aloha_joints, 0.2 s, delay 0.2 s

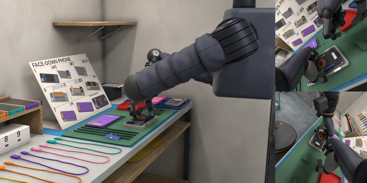R joints 14 47 -2 102 85 -95 -63, 437 -320 919, 0 0 -100, 14 99 0, 19, tips 16 23 107, 17 71 108, 6 43 74, -10 40 66, -22 39 60. L joints 62 -9 -93 86 25 -89 89, 437 -187 871, -1 0 -100, -99 14 1, 27, tips 16 -18 106, 16 -76 107, 7 -44 75, -10 -40 66, -22 -39 60. Torso joints 730. Base. Camera 54 1215 1291, 27 -94 -20, -96 -27 0
[1.078, -0.159, -1.627, 1.508, 0.445, -1.549, 1.547, 0.28, 0.016, -0.018, 0.106, 0.016, -0.076, 0.107, 0.007, -0.044, 0.075, -0.010, -0.040, 0.066, -0.022, -0.039, 0.060, 0.249, 0.828, -0.043, 1.779, 1.492, -1.662, -1.100, 0.20, 0.016, 0.023, 0.107, 0.017, 0.071, 0.108, 0.006, 0.043, 0.074, -0.010, 0.040, 0.066, -0.022, 0.039, 0.060, 0.730, 0.000, 0.000, 0.000]

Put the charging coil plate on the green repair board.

[1.076, -0.158, -1.629, 1.507, 0.445, -1.547, 1.547, 0.10, 0.017, -0.022, 0.105, 0.017, -0.070, 0.106, 0.007, -0.044, 0.072, -0.010, -0.040, 0.065, -0.021, -0.039, 0.058, 0.250, 0.828, -0.044, 1.778, 1.492, -1.662, -1.100, 0.20, 0.016, 0.022, 0.107, 0.017, 0.071, 0.108, 0.007, 0.043, 0.074, -0.010, 0.040, 0.067, -0.021, 0.039, 0.060, 0.730, 0.000, 0.000, 0.000]
